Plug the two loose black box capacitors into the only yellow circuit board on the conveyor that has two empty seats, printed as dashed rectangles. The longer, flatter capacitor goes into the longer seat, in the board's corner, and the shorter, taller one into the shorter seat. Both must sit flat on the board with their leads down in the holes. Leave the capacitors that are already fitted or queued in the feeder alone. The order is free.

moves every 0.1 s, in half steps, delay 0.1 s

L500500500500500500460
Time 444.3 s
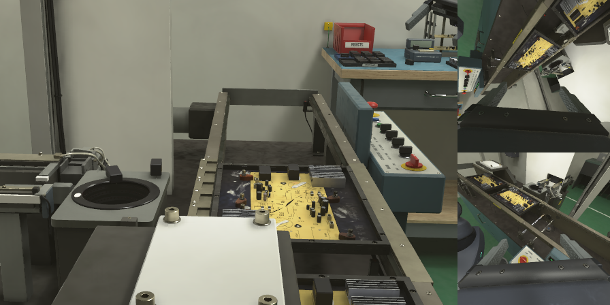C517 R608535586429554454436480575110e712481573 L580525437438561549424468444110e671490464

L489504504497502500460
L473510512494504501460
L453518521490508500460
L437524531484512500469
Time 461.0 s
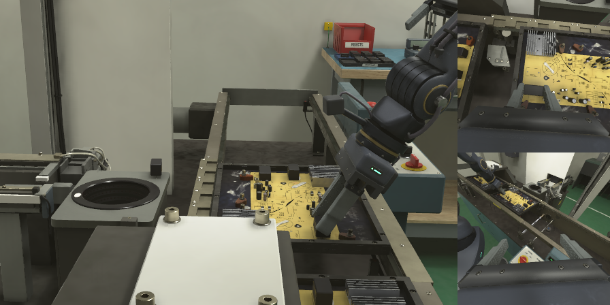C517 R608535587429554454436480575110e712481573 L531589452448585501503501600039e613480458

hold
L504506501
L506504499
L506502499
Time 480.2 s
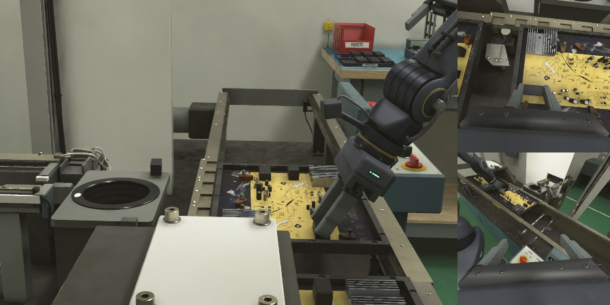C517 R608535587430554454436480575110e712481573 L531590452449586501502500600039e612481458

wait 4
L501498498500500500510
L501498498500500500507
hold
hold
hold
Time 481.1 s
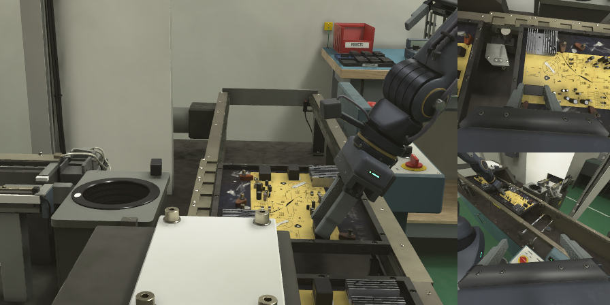C517 R608535587430554454436480575110e712481573 L531590452449586501502500600049e612481458

L502494501
L500486503
L502476501
L503468500
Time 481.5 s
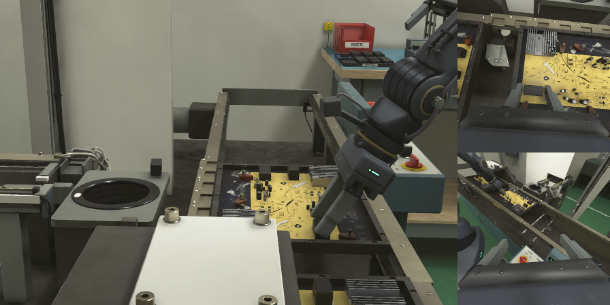C517 R608535587430554454436480575110e712481573 L531588452449586501503500600046e614480458

L501464498
L501466498
L501478498
L503490500
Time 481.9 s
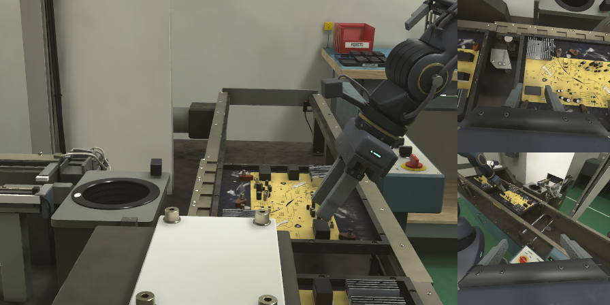C517 R608535587430554454436480575110e712481573 L531582452449586501502500600046e619480457

hold
hold
L499498502502498501506
L488492511507488501500
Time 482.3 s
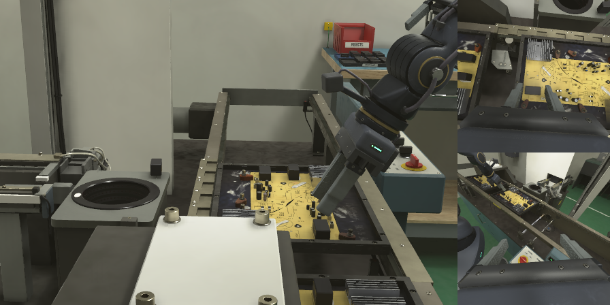C517 R608535587430554454436480575110e712481573 L531581452449586501502500600046e620480457

L477486520513478500500
L470484525518470499500
L469484526520466501500
L469484526520464501500
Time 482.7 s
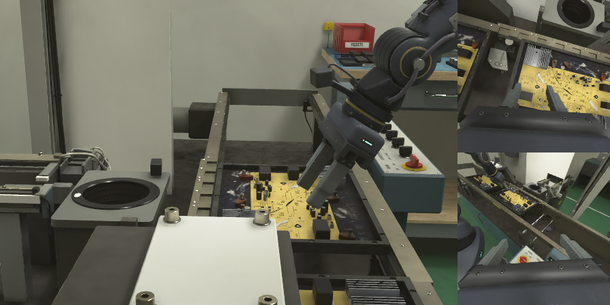C517 R608535587430554454436480575110e712481573 L525579457449586501483489598052e616480458

L472486526520464501500
L473488524520464501500
L473488524520464501500
L475488521520464501500
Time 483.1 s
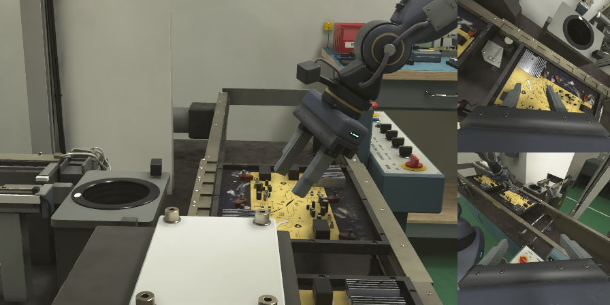C517 R608535587430554454436480575110e712481573 L519576462449586500459476588052e612480459

L475490521521464499500
L475492521521464499500
L475492521520466501500
L477492520520466501500
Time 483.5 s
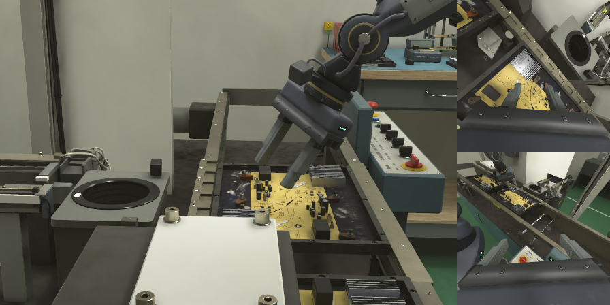C517 R608535587430554454436480575110e712481573 L513575466449586500439464570052e608481459

L477494520520464501500
L477494520520464501500
L478494521520464501500
L479494519520466501500
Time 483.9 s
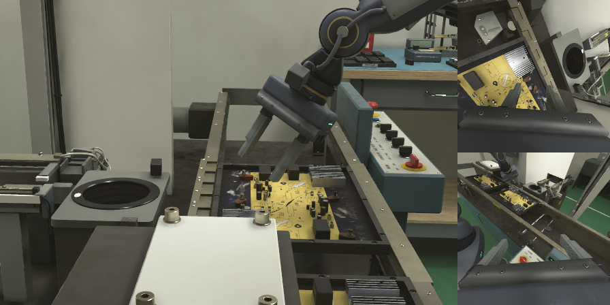C517 R608535587430554454436480575110e712481573 L509574470449586499425457550052e605482460

L479496517520464501500
L478496518520464501500
L479496519520464501500
L481496518520466501500
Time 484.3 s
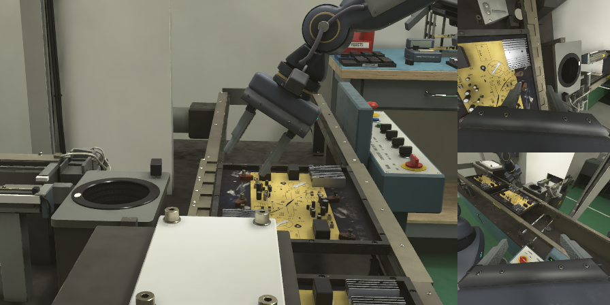C517 R608535587430554454436480575110e712481573 L504573474450587499416452523052e600483461

L478496518522464502500
L478498518520464501500
L481498518520466501500
L481496518519466502500
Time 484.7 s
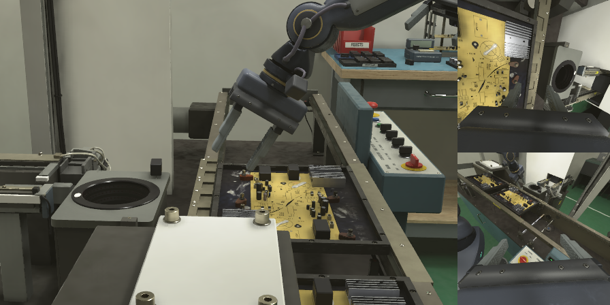C517 R608535587430554454436480575110e712481573 L499573478450587498413450494052e596484462

L479496519520464503500
L479496519519464502500
L478498518520464501500
L478498518520464501500
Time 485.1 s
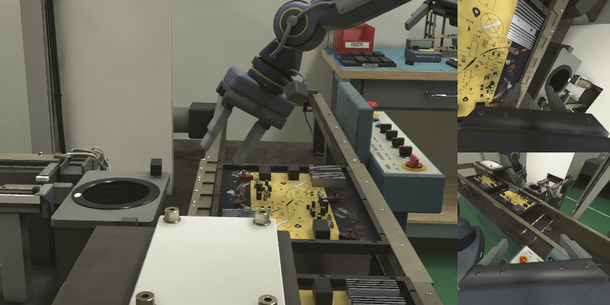C517 R608535587430554454436480575110e712481573 L495573482450586498419452466052e592486465

L477498520522464502500
L479498519519466502500
L478498521519466502500
L478498518519466502500
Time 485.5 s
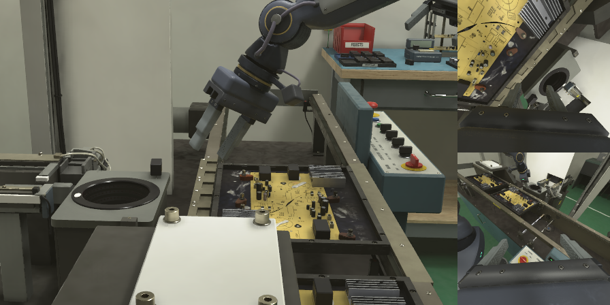C517 R608535587430554454436480575110e713481573 L490573486450587497431458441052e587487468

L477498520522464502500
L477498520520464501500
L477502523520464501500e478510534
L477502523520466501500e484508562
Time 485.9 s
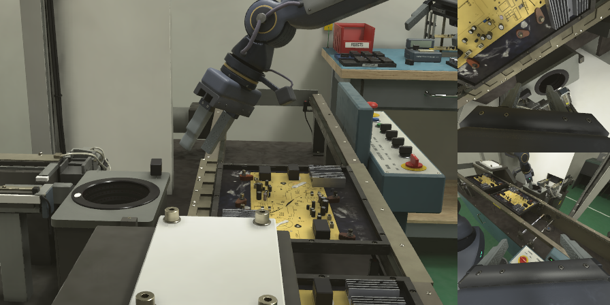C517 R608535586430554454436480575110e713481573 L483573491450587497452470418052e582490474

L474502523519466502500e488508582
L473498524519464502500e488512592
L474500523519464502500e486520591
L470502525519464502500e485530596
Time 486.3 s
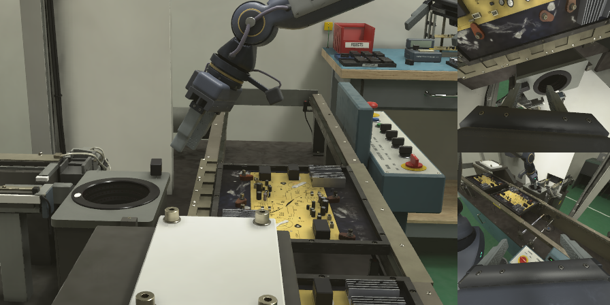C517 R608535587430554454436480575110e713481573 L478574496451587497475482405052e579493491

L469504523519466502500e482540596
L467506525519466502500e480550599
L470506525519468502500e478562598
L474506523514474501500e481564585
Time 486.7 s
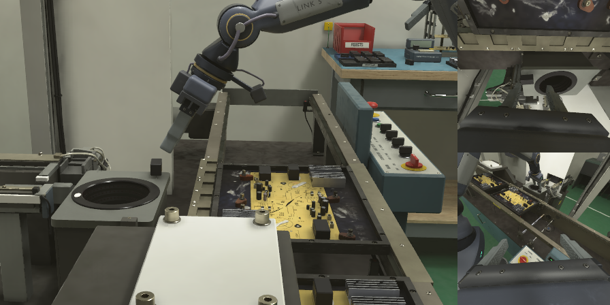C517 R608535587430554454436480575110e713481573 L471575501451587496499495400052e575502511

L481504518512482502500e485558564
L490502510
hold
hold
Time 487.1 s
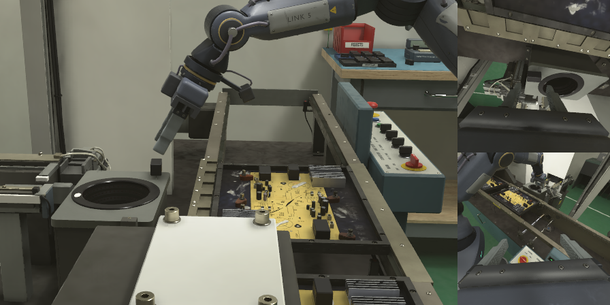C517 R608535587430554454436480575110e713481573 L468576504451587496507500400052e573510519

hold
L503498500
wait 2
L496512499
L491526498
L491536498500498500500
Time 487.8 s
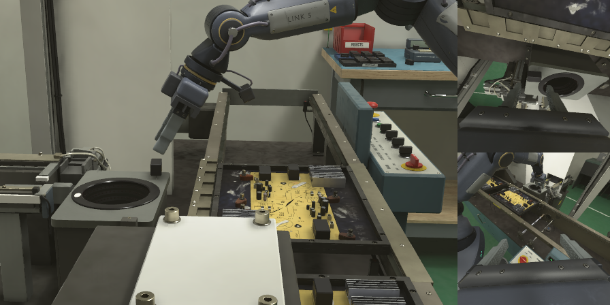C517 R608535587430554454436480575110e713481573 L468578504451587497507500400052e572511519

L494534498
L500526500
L501518498
L501508498
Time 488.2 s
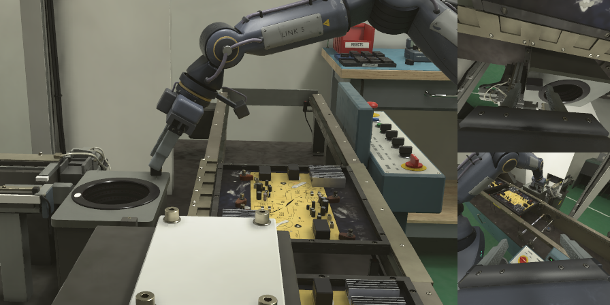C517 R608535587430554454436480575110e713481573 L466584504451587496508500400052e570514520

hold
hold
hold
L503498500502500501473
hold
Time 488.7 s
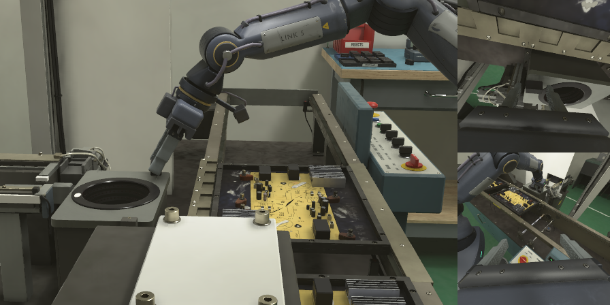C517 R608535587430554454436480575110e713481573 L466585504450587496508500400052e570514519

hold
hold
hold
hold
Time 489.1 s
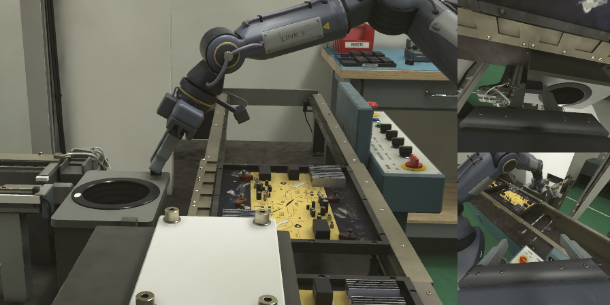C517 R608535587430554454436480575110e713481573 L466585504450587497508501400033e570514519

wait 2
L503478500
L505456497
L521440483500502500500
L540442466
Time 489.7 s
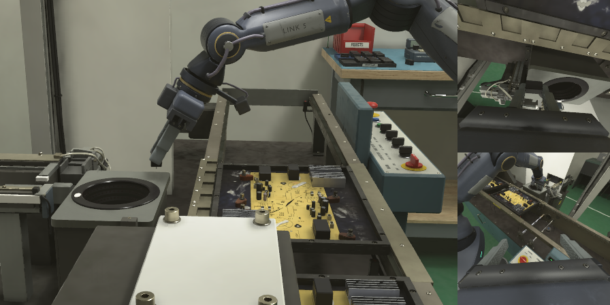C517 R608535587430554454436480575110e713481573 L467579503450587497507500400033e572510518

L564460446500504500500
L580486431
L591504424498504499500
L594506421498504499500
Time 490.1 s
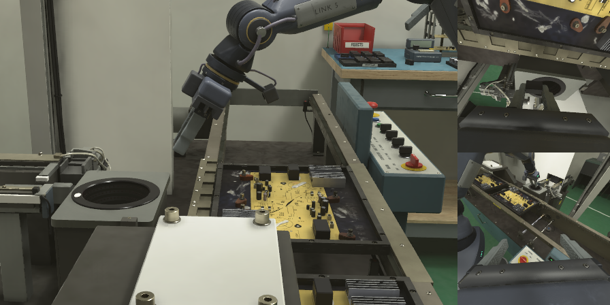C517 R608535587430554454436480574110e713481573 L482574490450587498505500400033e582497511

L592506423500504500500
L592506423500504500500
L592508423500504500500
L591508421498506499500
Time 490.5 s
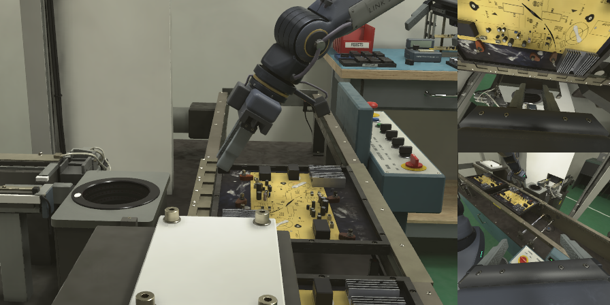C517 R608535587430554454436480574110e713481573 L500576474450586499502500400033e594485497

L588508425
L583508431500504500500
L575508437
L566510443500502500500
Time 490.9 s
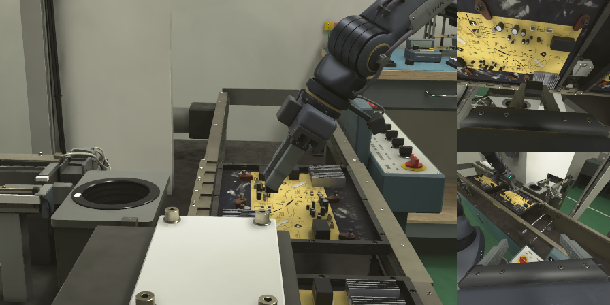C517 R608535586430554454436480574110e712481573 L518578460450586501498500400033e605479481

L553508456
L543506462498502499500
L532504472
L523502480
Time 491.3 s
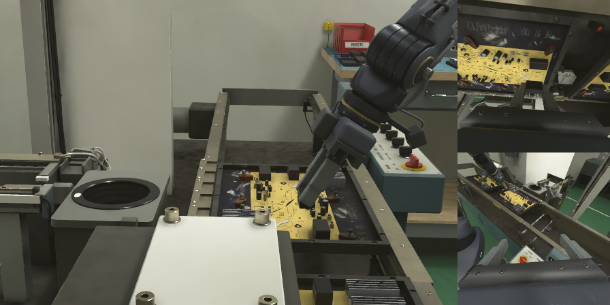C517 R608535587430554454436480575110e712481573 L526580452450587501497500400033e609478479

L513500490
hold
hold
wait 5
L486506499
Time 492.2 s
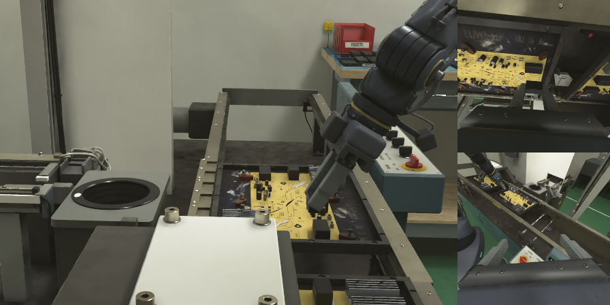C517 R608535587430554454436480575110e712481573 L528580451450587501497500400033e609478479

L470514499
L468520498
L480520499
L487520500500502500500
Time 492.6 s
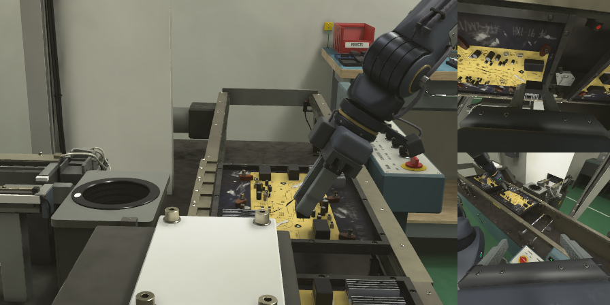C517 R608535587430554454436480575110e712481573 L523583451450587501497500400033e606480470

L490518500
L493516499502500501500
L497518500
L502516501
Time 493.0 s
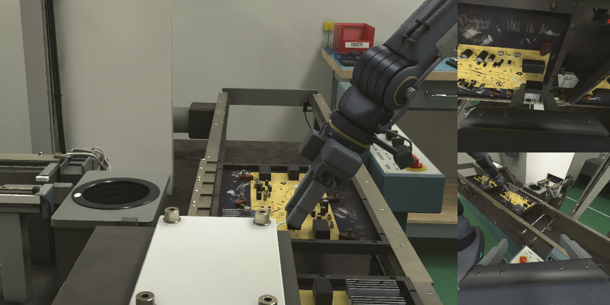C517 R608535586430554454436480575110e712481573 L521587451450587502497500400033e603481465

L503512500
hold
hold
hold
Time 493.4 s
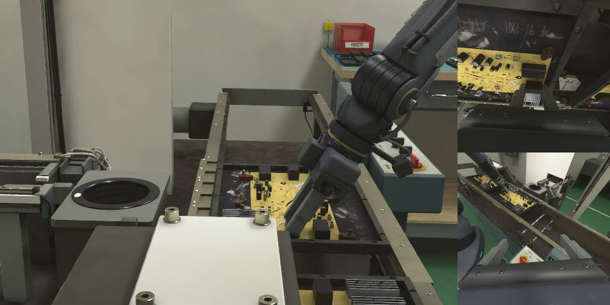C517 R608535587430554454436480575110e712481573 L521589451450587502497500400033e601482466

L503500500
L503502500
L503504500
L501504498
hold
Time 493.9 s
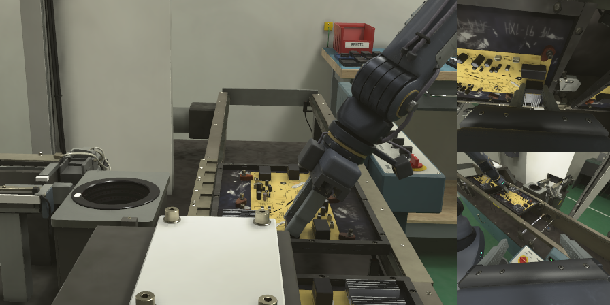C517 R608535587430554454436480575110e712481573 L521590451450587502497500400033e600482467

hold
hold
L503502500
hold
L503504500
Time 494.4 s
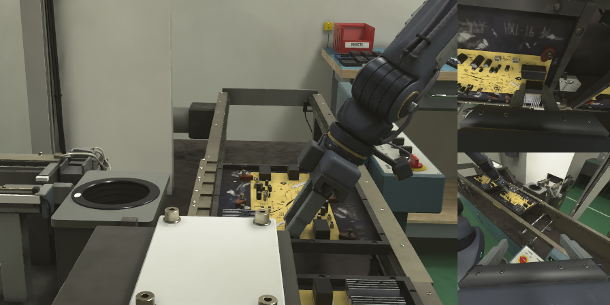C517 R608535587430554454436480575110e712481573 L521590451450586502497500400033e600482467

hold
hold
L501500498500500500500
hold
hold
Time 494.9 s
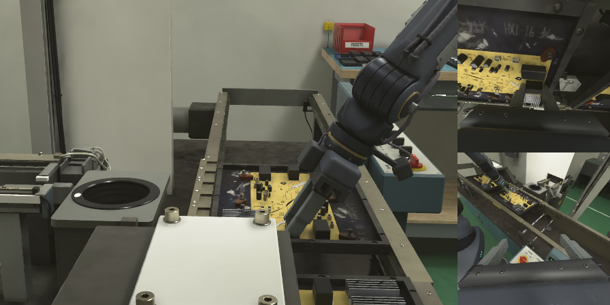C517 R608535587430554454436480575110e712481573 L521590451450586502497501400033e600482466

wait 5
L501498498500500500510
L501498498500500500507
hold
hold
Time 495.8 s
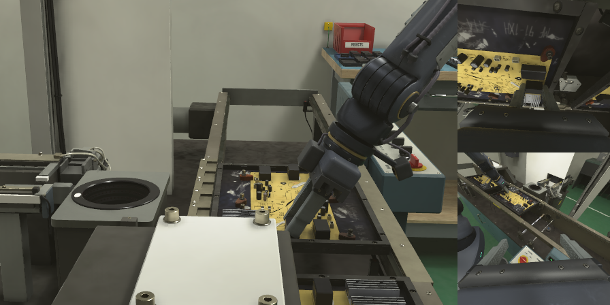C517 R608535587430554454436480575110e712481573 L521590451450587502497501400033e600482466

hold
hold
hold
L503494500
L503486500
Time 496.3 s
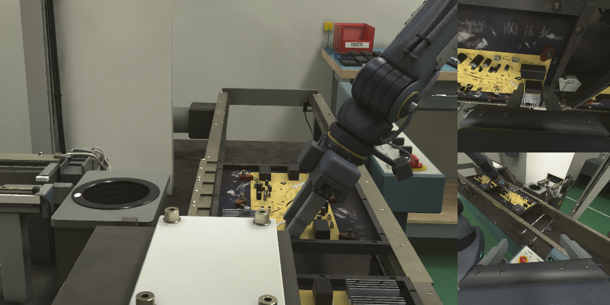C517 R608535587430554454436480575110e712481573 L520590451450587502497500400040e601482466

L502478501
L503474502e533498462
L504472501e540502440
L504472498e540506440
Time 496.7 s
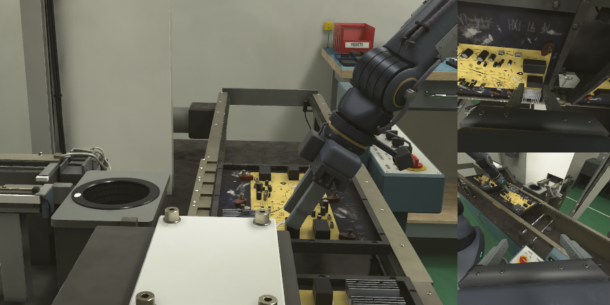C517 R608535587430554454436480574110e712481573 L521585452450587503496501400040e607481459

L501470496e535506456
L501478498498500499500
hold
hold
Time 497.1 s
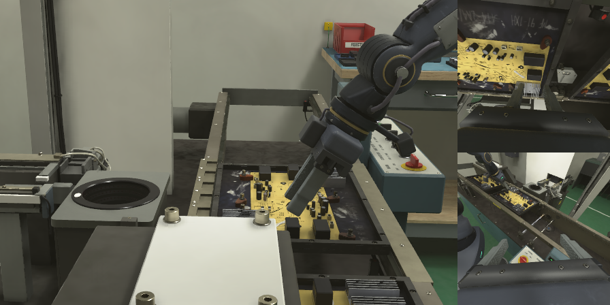C517 R608535586430554454436480575110e712481573 L521581451450587502497500400040e611482453

hold
hold
L508482499500500500540e518498494
L516462500500500500540e536494493
L524442496500500500540e554492497
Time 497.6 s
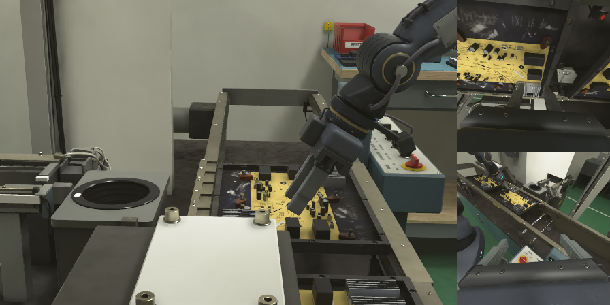C517 R607535587430554454436480574110e712481573 L521579451450587502497500400040e615482452

L527428498500500500540e564492503
L528426500500500500540e565494505
L526430500500500500537e556496506
L523440500e546498506
